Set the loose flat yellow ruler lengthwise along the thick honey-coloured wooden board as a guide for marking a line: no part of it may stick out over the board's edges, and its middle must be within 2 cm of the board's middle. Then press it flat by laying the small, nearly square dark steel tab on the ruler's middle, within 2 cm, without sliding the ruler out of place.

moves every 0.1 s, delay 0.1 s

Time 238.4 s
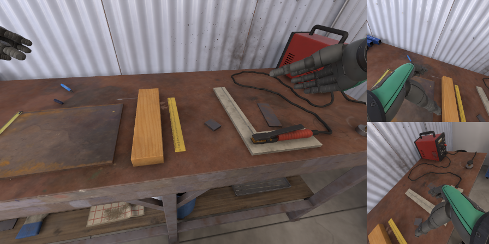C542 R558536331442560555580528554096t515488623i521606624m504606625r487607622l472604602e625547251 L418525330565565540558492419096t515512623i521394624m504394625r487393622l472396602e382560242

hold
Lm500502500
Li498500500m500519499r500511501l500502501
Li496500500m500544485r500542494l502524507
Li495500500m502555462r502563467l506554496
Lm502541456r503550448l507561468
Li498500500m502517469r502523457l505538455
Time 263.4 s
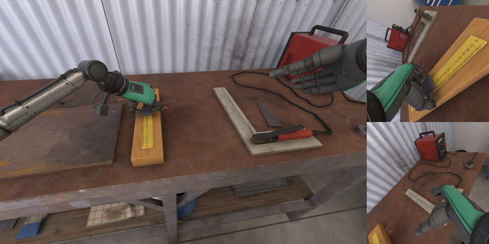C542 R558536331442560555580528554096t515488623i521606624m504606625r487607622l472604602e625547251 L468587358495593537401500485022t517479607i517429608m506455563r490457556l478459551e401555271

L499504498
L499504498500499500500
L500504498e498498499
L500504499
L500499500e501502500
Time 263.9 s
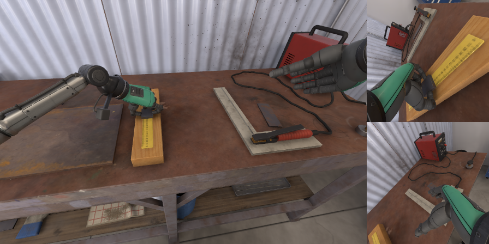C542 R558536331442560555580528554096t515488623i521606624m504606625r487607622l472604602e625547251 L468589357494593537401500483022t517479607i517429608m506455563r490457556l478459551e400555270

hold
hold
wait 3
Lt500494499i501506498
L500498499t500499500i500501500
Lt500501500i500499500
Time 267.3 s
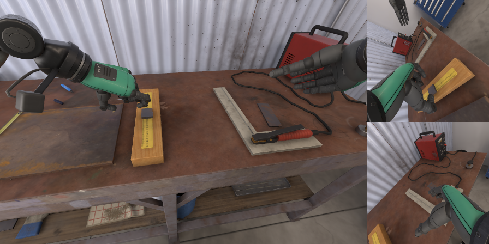C542 R558536331442560555580528554096t515488623i521606624m504606625r487607622l472604602e625547251 L463561330493593536402499483033t516486608i516421609m506456574r490459566l478461559e386546257

done
